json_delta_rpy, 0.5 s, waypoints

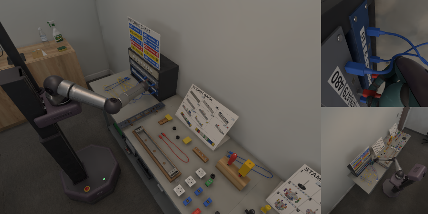R 720 88 932, 57 82 4, -4 8 -100, 1, tips 13 34 124, 17 56 126, 6 45 64, -10 43 57, -22 41 52. Base. Camera 108 -998 1842, 41 58 -70, 83 -56 2

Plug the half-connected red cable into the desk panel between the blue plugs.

{"arm": {"position": {"x": 4.7, "y": 0.0, "z": 1.3}, "rotation": {"roll": -0.3, "pitch": -0.1, "yaw": -0.2}, "grip": 0.00, "thumb": {"thumb_x": 4.0, "thumb_y": 16.1, "thumb_z": -5.0}, "index": {"index_x": 2.7, "index_y": -17.3, "index_z": -7.1}, "middle": {"middle_x": -0.1, "middle_y": -0.1, "middle_z": -0.3}, "ring": {"ring_x": 0.0, "ring_y": 0.4, "ring_z": -0.3}, "little": {"little_x": 0.0, "little_y": 1.0, "little_z": -1.0}}, "base": {"forward": 0.0, "left": -0.6, "turn_left": 0.0}}
